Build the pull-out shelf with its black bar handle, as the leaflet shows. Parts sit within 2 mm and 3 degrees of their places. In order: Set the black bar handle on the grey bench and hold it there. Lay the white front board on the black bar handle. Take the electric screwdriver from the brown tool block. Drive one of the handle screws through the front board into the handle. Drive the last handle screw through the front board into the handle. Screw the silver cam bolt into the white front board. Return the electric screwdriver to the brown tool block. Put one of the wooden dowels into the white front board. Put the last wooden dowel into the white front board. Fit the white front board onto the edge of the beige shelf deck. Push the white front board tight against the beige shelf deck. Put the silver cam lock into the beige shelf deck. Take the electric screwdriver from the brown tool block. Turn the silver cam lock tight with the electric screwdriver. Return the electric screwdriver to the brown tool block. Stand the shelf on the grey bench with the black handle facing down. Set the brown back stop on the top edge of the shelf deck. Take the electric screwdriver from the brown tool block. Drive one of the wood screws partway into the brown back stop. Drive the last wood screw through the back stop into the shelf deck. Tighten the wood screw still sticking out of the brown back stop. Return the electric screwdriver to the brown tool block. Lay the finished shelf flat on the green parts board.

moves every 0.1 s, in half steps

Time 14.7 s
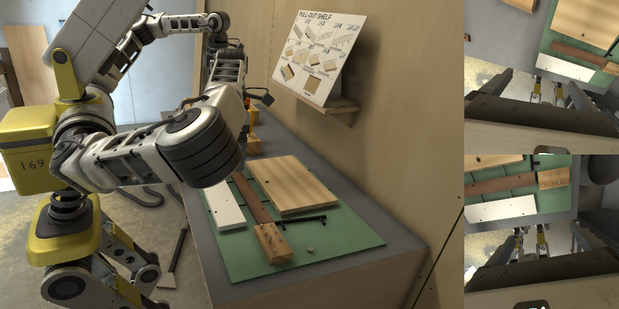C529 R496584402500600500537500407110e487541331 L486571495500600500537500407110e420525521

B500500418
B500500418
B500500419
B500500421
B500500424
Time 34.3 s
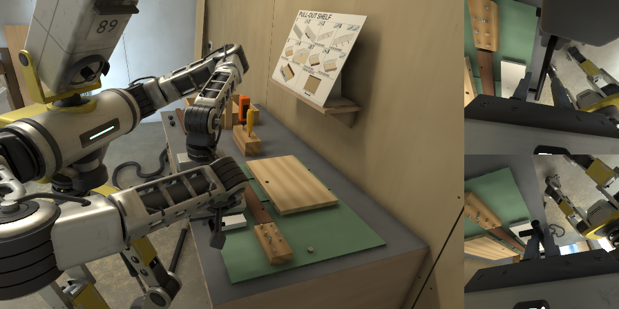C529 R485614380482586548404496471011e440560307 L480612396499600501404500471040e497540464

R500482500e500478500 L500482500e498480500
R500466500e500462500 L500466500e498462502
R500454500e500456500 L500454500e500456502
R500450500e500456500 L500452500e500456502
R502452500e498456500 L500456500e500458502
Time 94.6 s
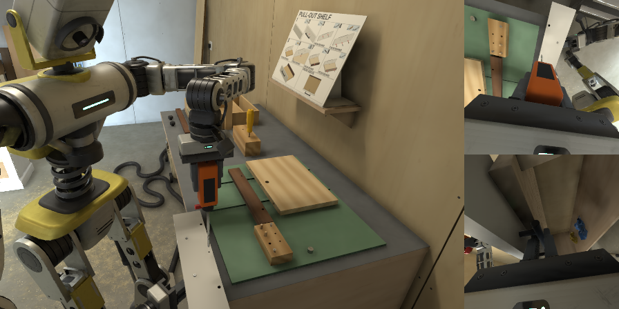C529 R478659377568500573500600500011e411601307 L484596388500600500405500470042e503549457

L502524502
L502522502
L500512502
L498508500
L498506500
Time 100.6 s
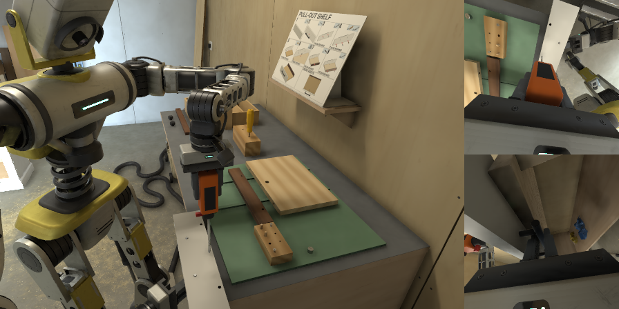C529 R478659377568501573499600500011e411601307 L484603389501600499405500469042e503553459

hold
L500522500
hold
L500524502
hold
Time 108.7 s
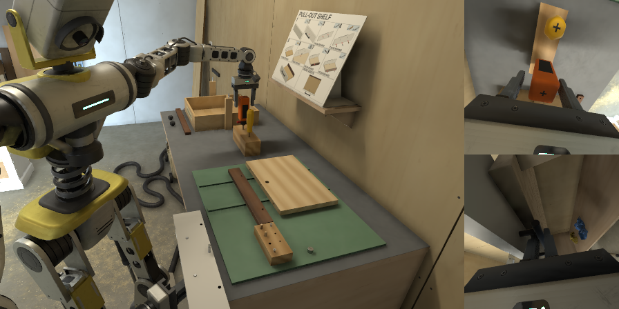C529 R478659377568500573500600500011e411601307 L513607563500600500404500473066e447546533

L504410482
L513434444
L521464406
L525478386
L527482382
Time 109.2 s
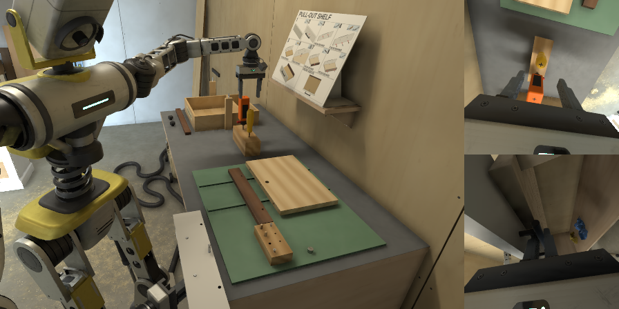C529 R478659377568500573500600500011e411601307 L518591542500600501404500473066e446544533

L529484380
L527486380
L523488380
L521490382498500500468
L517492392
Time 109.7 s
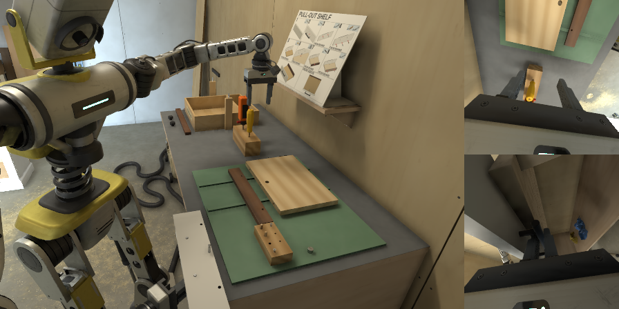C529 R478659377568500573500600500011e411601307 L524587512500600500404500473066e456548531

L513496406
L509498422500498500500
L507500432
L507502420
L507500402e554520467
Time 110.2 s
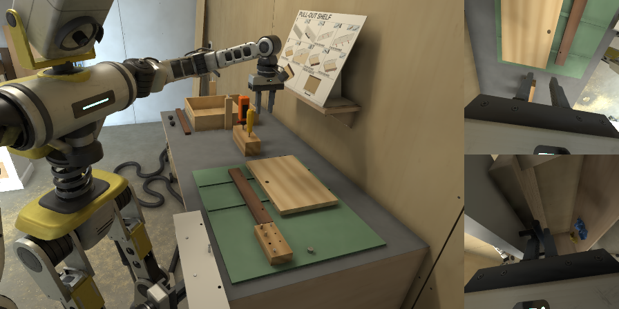C529 R478659377568500573500600500011e411601307 L526587486500600500404500472034e468554525

L507500394e560518457
L505500396e559518451
L503502412e549514455
L501502428e538504464
L499506428e534496466
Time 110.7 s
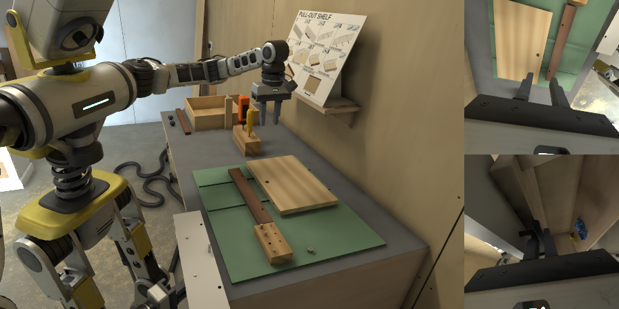C529 R478659377568500573500600500011e411601307 L527587461500600501404500472034e482558513

L499514416e538494458
L497530402e541502448
L495546394
L493562398
L491574406498498500500
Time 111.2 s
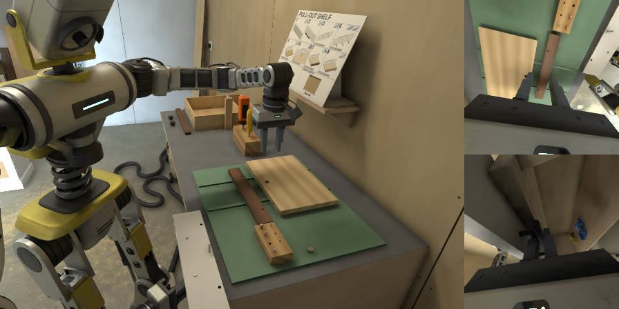C529 R478659377568500573500600500011e411601307 L526599434500600501404500472034e493561498

L489580410
L489580410
L491580410
L491580412
L489576416
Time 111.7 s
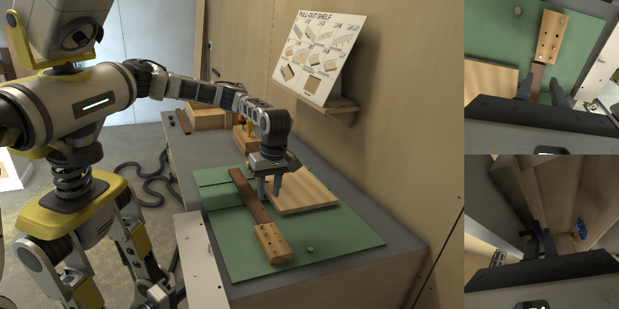C529 R478659377568500573500600500011e411601307 L523622409500600500404500471034e499572479

L489568424
L493550442e501518448
L496534462e502508464
L498516480
hold
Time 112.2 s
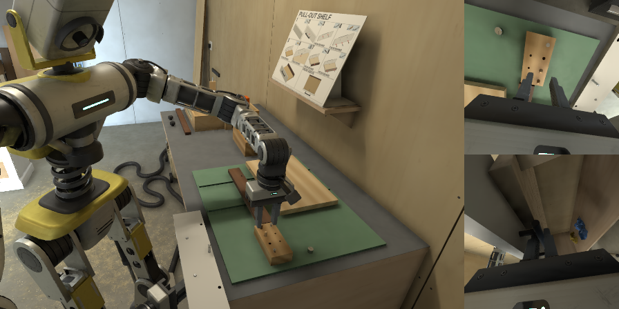C529 R478659377568500573500600500011e411601307 L522632397500600500404500471034e499577466

hold
hold
hold
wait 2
L502518502500500500485
L502534502
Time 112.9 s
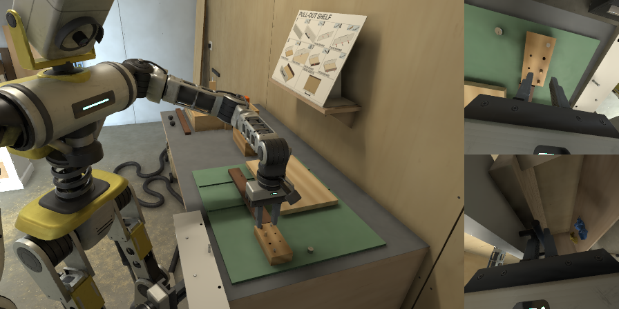C529 R478659377568500573500600500011e411601307 L522633398500600500404500471025e499577466

L500536500
L500528500
L500524500
L500522500
L500514500
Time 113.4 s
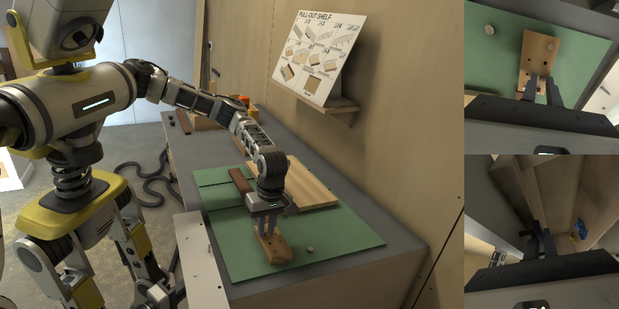C529 R478659377568500573500600500011e411601307 L522641398500600500404500471019e498581466

hold
hold
L500498500500500500481
hold
hold
L500500500
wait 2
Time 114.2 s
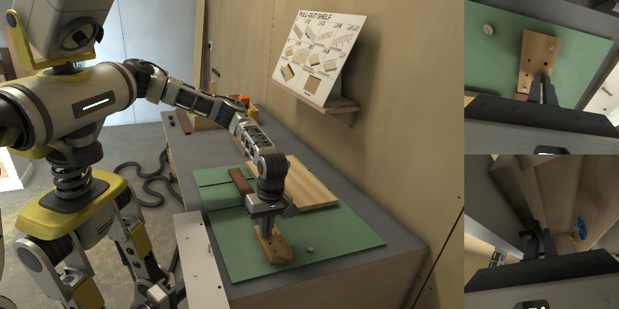C529 R478659377568500573500600500011e411601307 L522642398500600500404500471006e497581465

hold
hold
L498478498
L494458492
L478458472
L457470448
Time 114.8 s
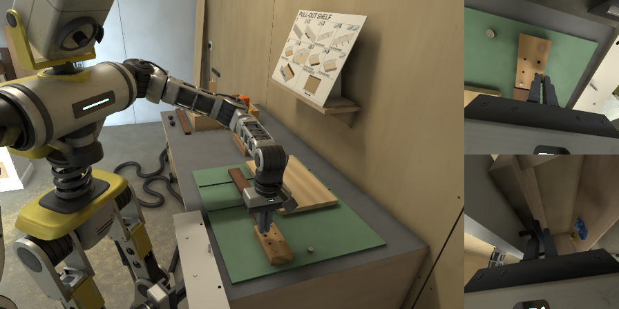C529 R478659377568500573500600500011e411601307 L519635394500600500404500471006e498579464

L447480437
L447488437
L451494443
L455498447
L459502450e493498454
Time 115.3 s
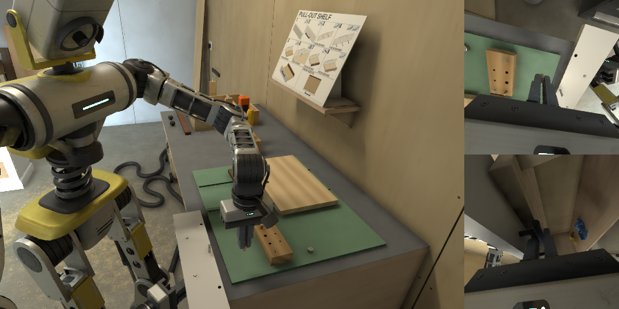C529 R478659377568500573500600500011e411601307 L505632377500600500404500471006e497580450

L459506450
L453518443
L447532437
L455532447
L468524462
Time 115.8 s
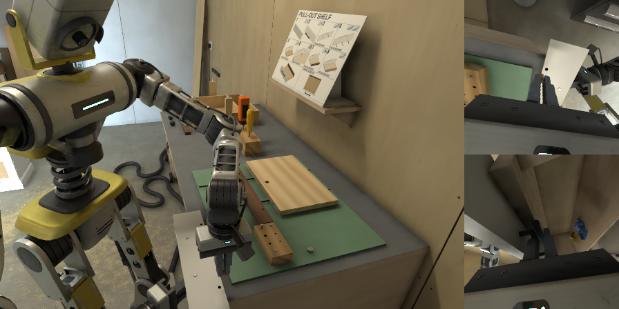C529 R478659377568500573500600500011e411601307 L493638363500600500404500471006e492582435

L484512482
L496504496
L500500500500498500500
L500500500
hold
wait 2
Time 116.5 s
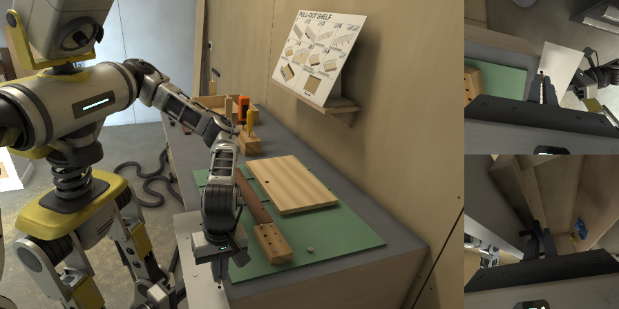C529 R478659377568500573500600500011e411601307 L492639361500600500405500470006e491583433

L500510502
L500520502
L500518502
L500510500
L500508500
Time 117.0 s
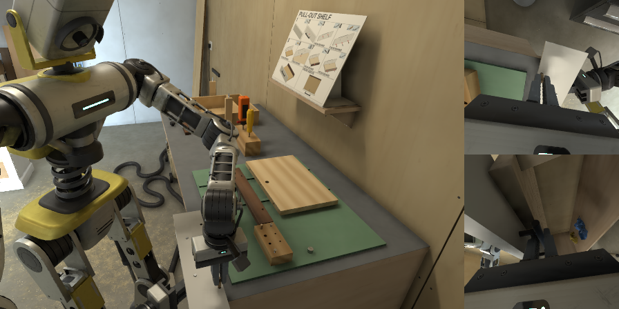C529 R478659377568500573500600500011e411601307 L492643361500600500405500470006e490585433

L500508500
L500508500
L500506500
L500506500
hold
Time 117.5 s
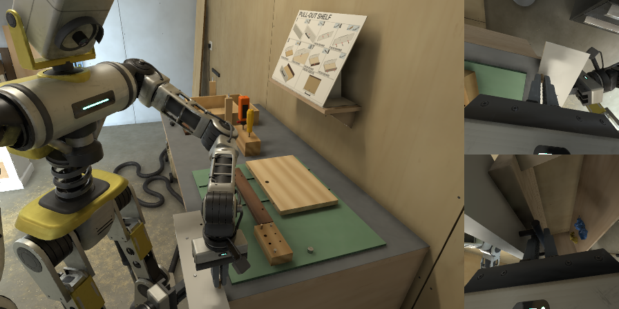C529 R478659377568500573499600500011e411601307 L492644361500600500405500470006e490585433

hold
hold
L500508500
L500514502
L500516502
L500518502
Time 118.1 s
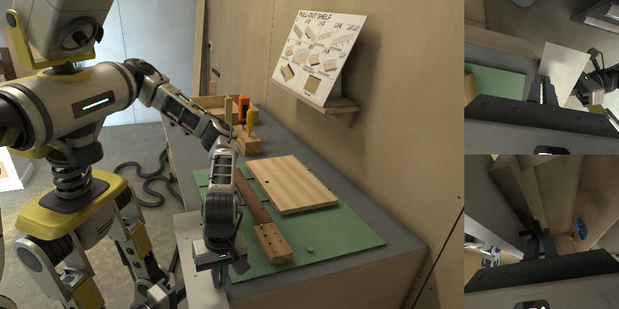C529 R478659377568500573500600500011e411601307 L492645361500600500405500470006e489586433

L500520502
L500522502
L500524502
L500524502
L500524502
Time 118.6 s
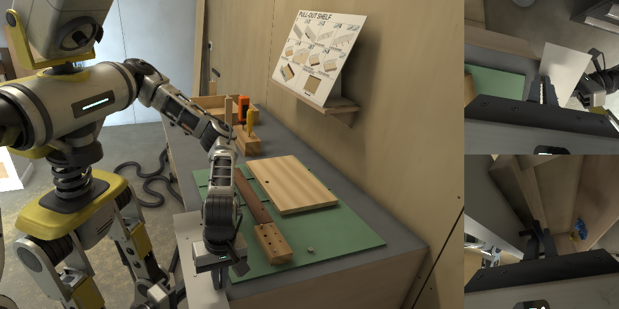C529 R478659377568500573500600500011e411601307 L492646361500600500405500470006e489586433

hold
hold
hold
L498510504
L498502504502500500516
hold
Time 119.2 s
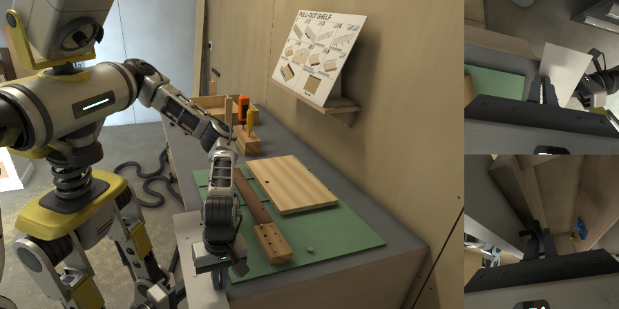C529 R478659378568500573500600500011e411601307 L492647361500600500405500470008e489587433

L500500502
hold
hold
hold
L500474502
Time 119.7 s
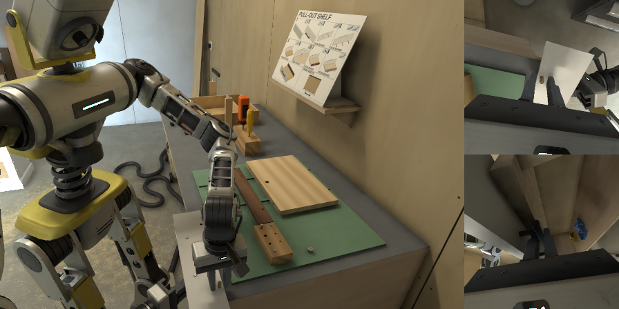C529 R478659377568500573500600500011e411601307 L492646362500600501405500470022e489586433

L498448512
L500432538e530472540
L503434566500500500512
L519458594
L537484612
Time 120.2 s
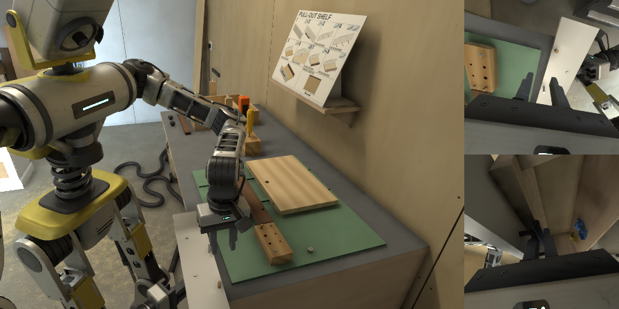C529 R478659377568500573500600500011e411601307 L495632378501600500405501470034e496581447

L555498615
L571500605
L579502589
L581500573
L569500547
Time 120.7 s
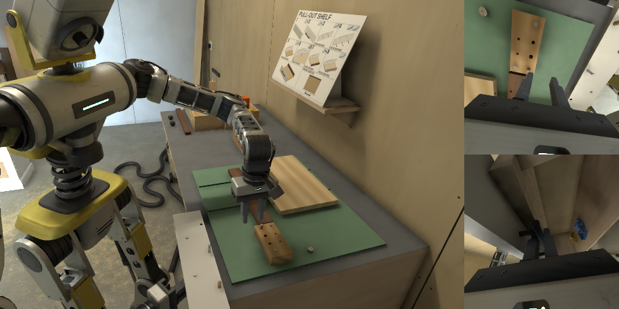C529 R478659377568500573500600500011e411601307 L515632403500600500405500470034e498579472

L552500523
L528500510
hold
hold
L500500498
hold
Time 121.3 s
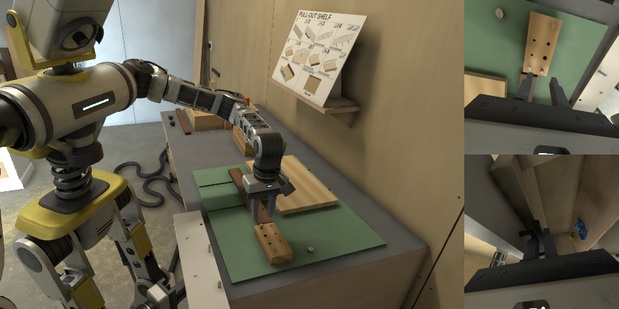C529 R478659377568500573500600500011e411601307 L520632405500600500405500470034e498578473

hold
hold
L500516498500500500485
L500534498e498506498
L500536498
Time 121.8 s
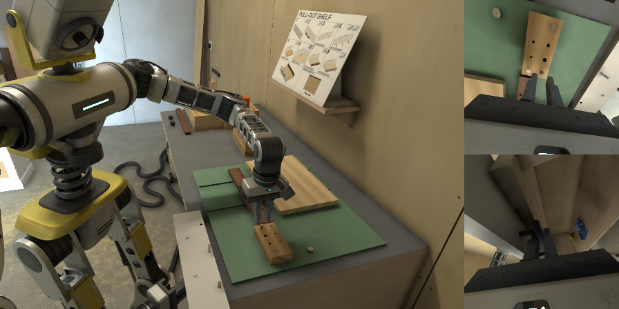C529 R478659377568500573500600500011e411601307 L520635405500600500405500470019e498578473

L500528500
L498526500
L498524500
L500514500
hold
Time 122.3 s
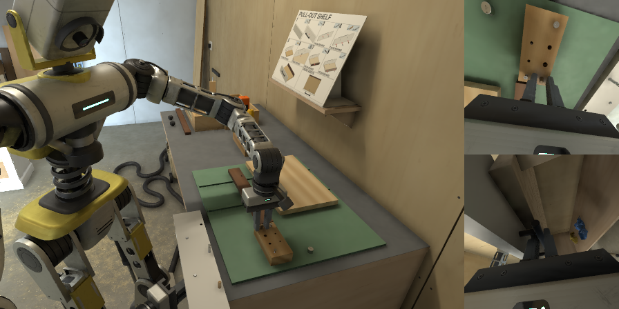C529 R478659377568500573500600500011e411601307 L520642405500600500405500470019e497581472

hold
L500500500500502500481
hold
hold
hold
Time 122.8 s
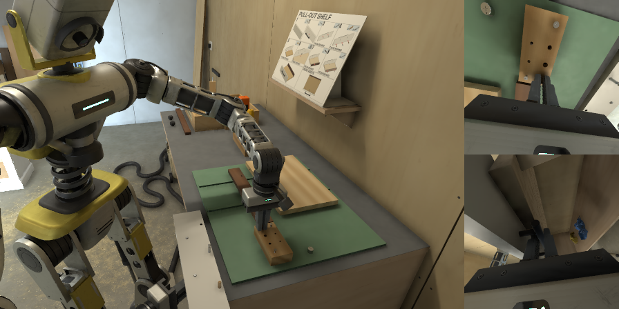C529 R478659377568500573500600500011e411601307 L520642405500600500404500471006e497581472

hold
hold
L498478500
L492458502
L468458508
L442470513
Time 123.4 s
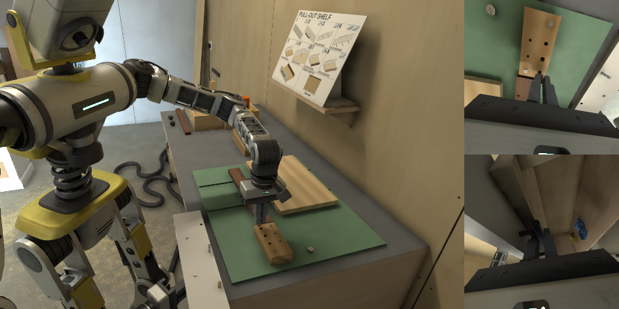C529 R478659377568500573500600500011e411601307 L517635405500600500404500471006e497579474

L426480515
L422486517
L428494517
L434500515
L440502513
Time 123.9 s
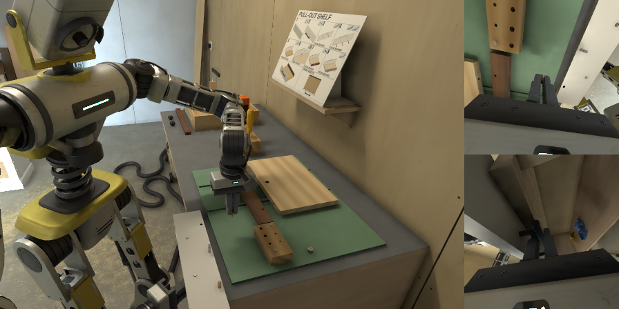C529 R478659377568500573500600500011e411601307 L499632409501600500404501471006e495580481

L440506513
L432520515500498500500e490512512
L426530515
L436530513
L452524511
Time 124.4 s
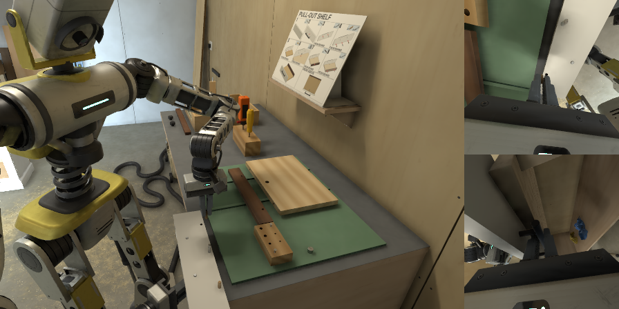C529 R478659377568500573500600500011e411601307 L480638413501600500405501470006e492585484

L476512504
L494504502
L500500500
hold
hold
hold
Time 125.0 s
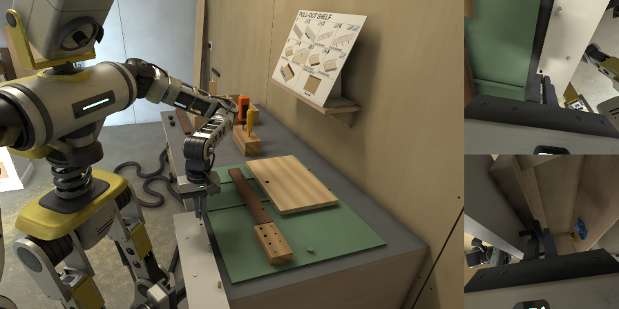C529 R478659377568500573500600500011e411601307 L476639414500600500405500470006e491586484

hold
L502510500
L502520500
L502520500
L500512500
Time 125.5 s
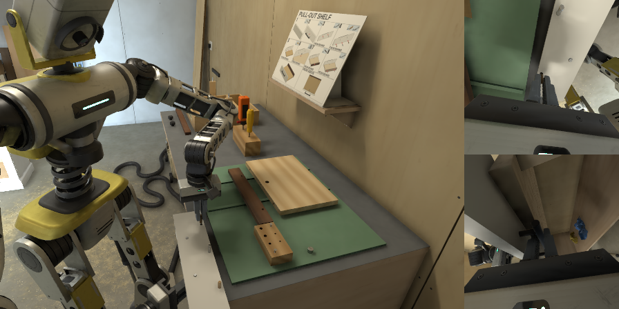C529 R478659377568500573500600500011e411601307 L477642414500600500405500470006e491587484

L500508500
L500508500
L500508502
L500508502
hold
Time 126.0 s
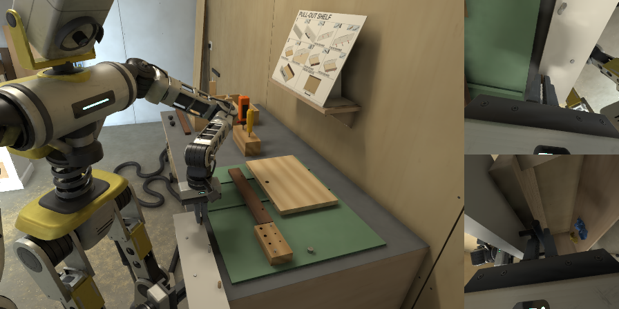C529 R478659377568500573500600500011e411601307 L477644414500600500405500470006e490588485

L500504500500500500500
hold
hold
L500508502
L500512502
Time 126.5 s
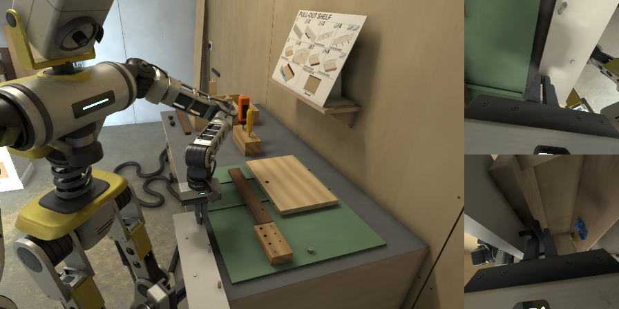C529 R478659377568500573500600500011e411601307 L477645414500600500405500470006e490588485

L500516502
L500518502
L500518502
L500520502
L500522502
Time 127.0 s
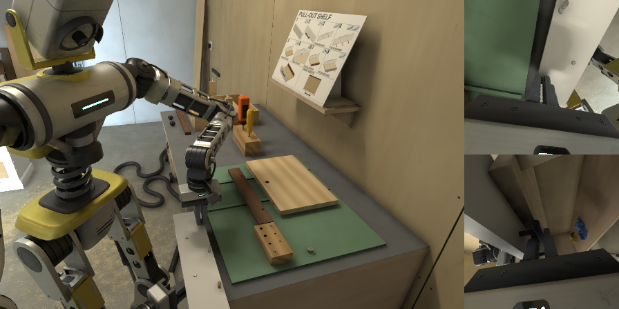C529 R478659377568500573500600500011e411601307 L477646414500600500405500470006e490588485

L500522502
L500522502
hold
hold
hold
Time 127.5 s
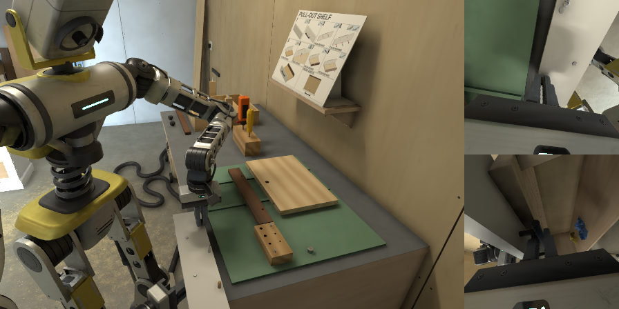C529 R478660377568500573500600500011e411601307 L477647414500600500405500470006e489589485

L500508502
L500502502
L500500502
hold
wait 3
R500500500
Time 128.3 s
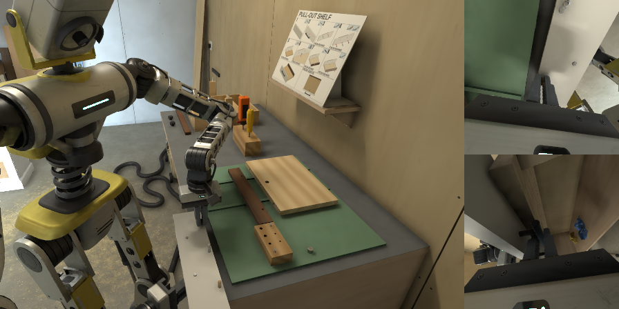C529 R478659378568500573500600500011e411601307 L477647414500600500405500470006e489589485

hold
hold
hold
R500498500500500500511
hold
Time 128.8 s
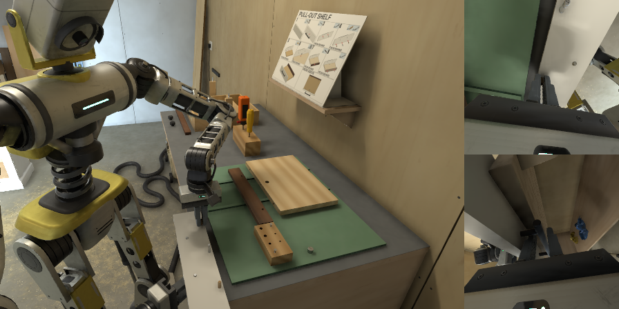C529 R478659378568500573500600500022e411601307 L477647414500600500405500470006e489589485

hold
hold
R490502496
R470502486
R452502479
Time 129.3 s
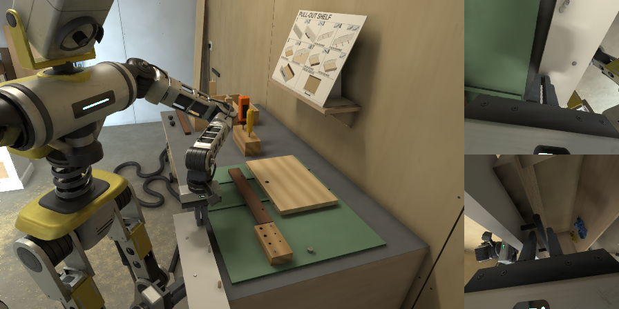C529 R475659376568500573500600500022e409600305 L477647414500600500405500470006e489589485

R446500477
R452496481
R468490492
R482478504500500500514
R488464516500502500500
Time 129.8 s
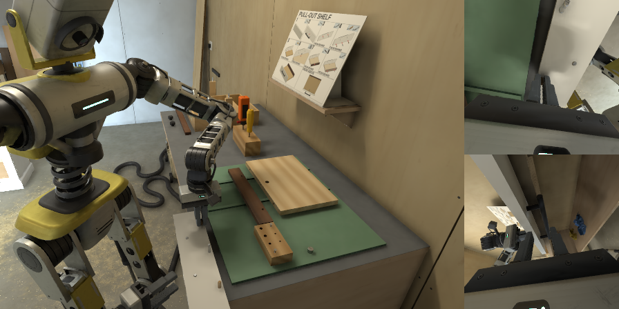C529 R464657373568500573500600500034e401597300 L477647414500600500405500470006e489589485

R492458524
R498468522
R510482520
R528492528500500500500
R538498534
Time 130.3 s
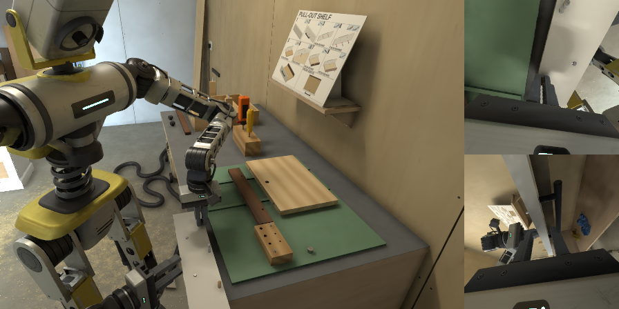C529 R467650380569500572500600500036e401596299 L477647414501600500405500470006e489589485

R538502534e532514520
R534502530
R528502524
R518500516
R508500508
